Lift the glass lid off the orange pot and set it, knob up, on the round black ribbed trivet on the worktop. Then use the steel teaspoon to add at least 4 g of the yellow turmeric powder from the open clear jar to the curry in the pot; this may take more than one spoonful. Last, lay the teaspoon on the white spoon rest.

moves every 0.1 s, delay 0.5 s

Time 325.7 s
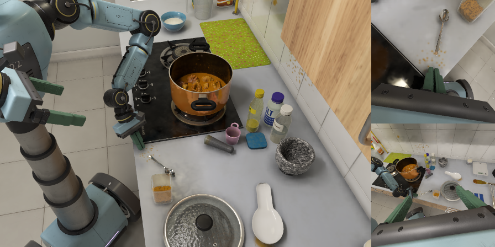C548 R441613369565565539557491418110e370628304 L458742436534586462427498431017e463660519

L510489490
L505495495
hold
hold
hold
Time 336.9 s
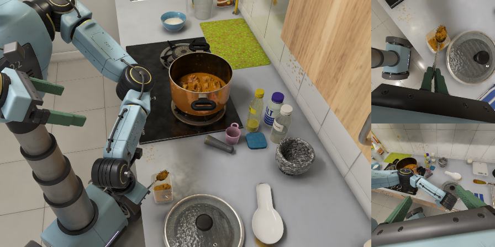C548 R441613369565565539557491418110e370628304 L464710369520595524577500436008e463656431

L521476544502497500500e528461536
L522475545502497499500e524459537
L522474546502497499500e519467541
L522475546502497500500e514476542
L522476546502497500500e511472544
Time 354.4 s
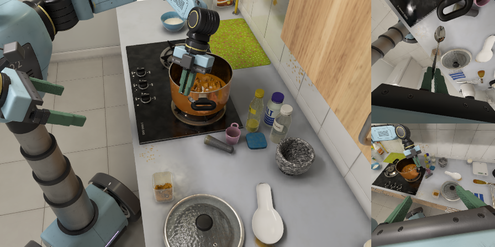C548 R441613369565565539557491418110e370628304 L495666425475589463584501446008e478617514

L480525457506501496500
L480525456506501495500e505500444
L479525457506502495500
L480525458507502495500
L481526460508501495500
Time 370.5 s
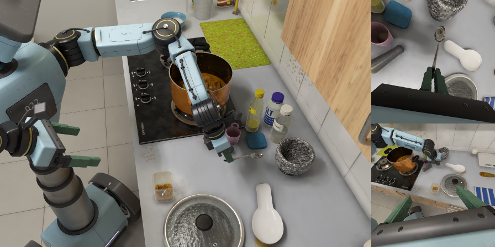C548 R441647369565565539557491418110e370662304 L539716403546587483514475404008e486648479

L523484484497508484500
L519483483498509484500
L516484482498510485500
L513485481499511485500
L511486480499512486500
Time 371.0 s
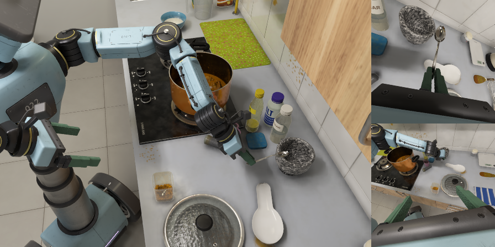C548 R441647369566565539557491418110e370662304 L555709395568567471495465406008e486650476

L507488479500513487500
L504490480501513488500
L501491480503513489500
L499494480504514489500
L497497481505515490500
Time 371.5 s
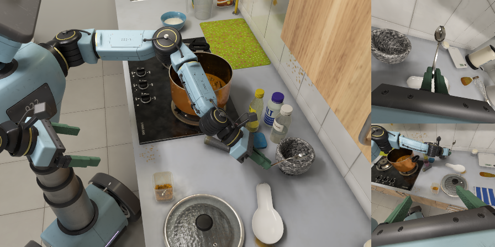C548 R441647369565565539557491418110e370662304 L563700385577546455468467411008e486652472

L495500482505515491500
L493502484507514492500
L491506485508514493500
L491507487509514494500
L491511489510514494500
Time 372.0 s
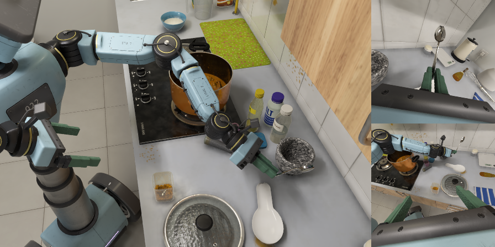C548 R441647369565565539557491418110e370662304 L563697374571533438441480422008e486656469

L492512491511513494500
L492516494512512495500
L492517496513511496500
L492519499515511496500
L494520503516509497500
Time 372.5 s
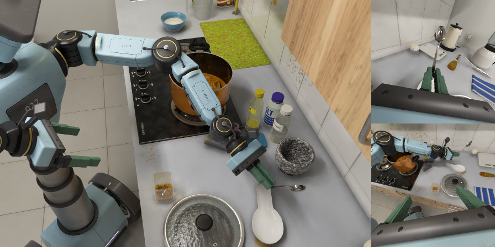C548 R441647369565565539557491418110e370662304 L558700367557534426421500439008e486657466

L496521506516508497500
L498521509516507497500
L499520511517507497500
L501519512517506497500
L502516513516504496500
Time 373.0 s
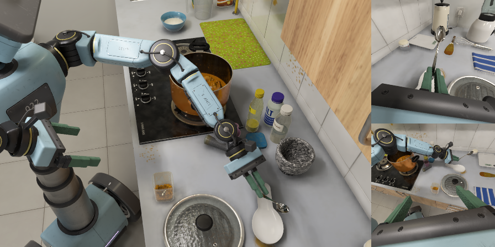C548 R441647369565565539557491418110e370662304 L554709366546549425411521459008e484653459

L504517516516503496500
L506516518517503496500
L507514520517502495500
L508512521517501495500
L508509519515501496500
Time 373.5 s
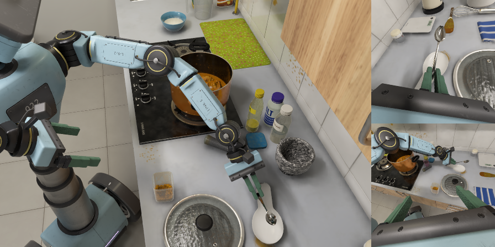C548 R441647368565565539557491418110e370662304 L554720372542566438410537479008e482651451

L507505515511500497500
L505502509506500498500
hold
hold
hold
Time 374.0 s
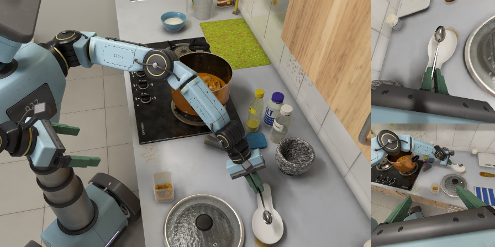C548 R441647369565565539557491418110e370662304 L558727382547578459413549495008e482653449

L501503499
Re500501500 L502507498501500500500e500513499
L504513497501501500500e498523496
L505516498501501500500e497529493
L504517498e495529491
L503515499501500500500e493526490
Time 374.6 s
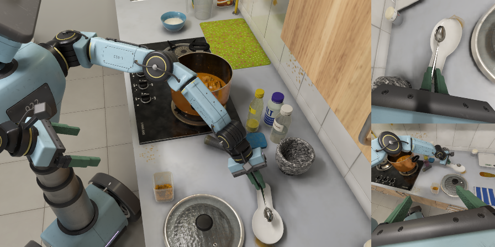C548 R441647369565565539557491418110e370662304 L560728384548579463414551497008e481654449

L501511500
L501506500
L500502500
hold
hold
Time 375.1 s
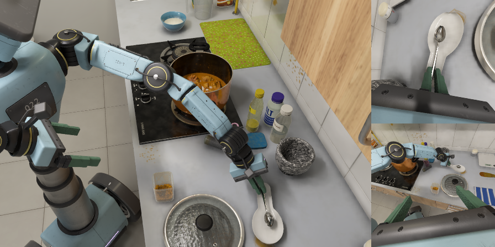C548 R441647369566565539557491418110e370662304 L561735383547580463414550499008e479668445

hold
L500500500500500500510
hold
hold
hold
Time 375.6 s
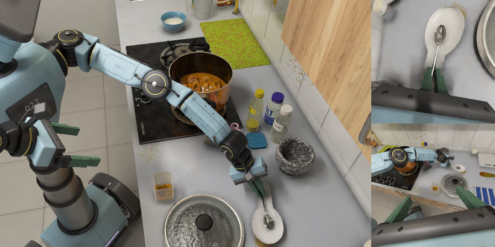C548 R441647369565565539557491418110e370662304 L562737383547580464414551500008e478670445

L499500500
L498497500
L497490502e508486514
L495481504e511477523
L492473506500500500513e511469528
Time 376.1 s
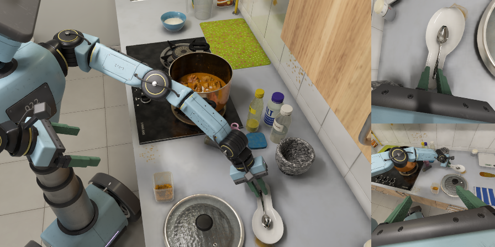C548 R441647369566565539557491418110e370662304 L562737383547580464414551500018e478670445

L488467508e510466531
L484462510500500501530e507464535
L481458511e505467536
L480458511500500500519e502471534
L481462510e499473528
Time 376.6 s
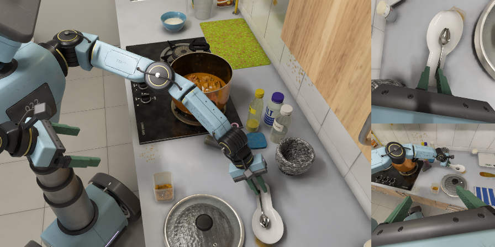C548 R441647369565565539557491418110e370662304 L560732384547580464414551500018e483660453

L484469507500500500507
L489479505
L494489503500500501500
L498496501
hold
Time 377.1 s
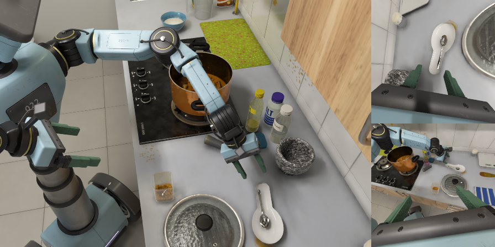C548 R441647369565565539557491418110e370662304 L551710390548580464414551500064e485643471

hold
hold
hold
hold
hold
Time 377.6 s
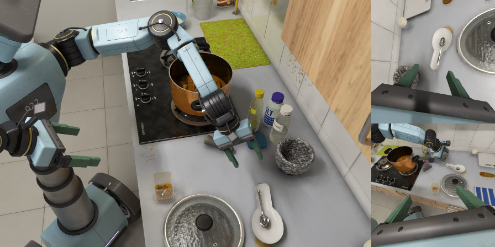C548 R441647369565565539557491418110e370662304 L547703393548580464414551499070e485639475

hold
hold
hold
hold
hold
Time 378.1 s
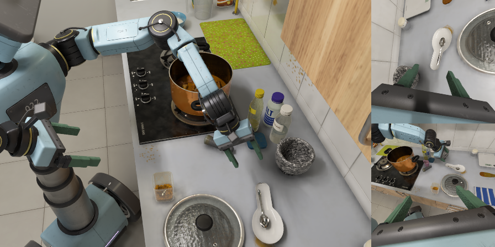C548 R441647369565565539557491418110e370662304 L547703392547581464414551500070e485639474

hold
hold
hold
hold
hold
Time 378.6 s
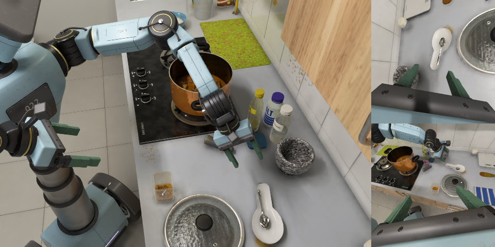C548 R441647369565565539557491418110e370662304 L547703392547581464414551500070e485639474

done
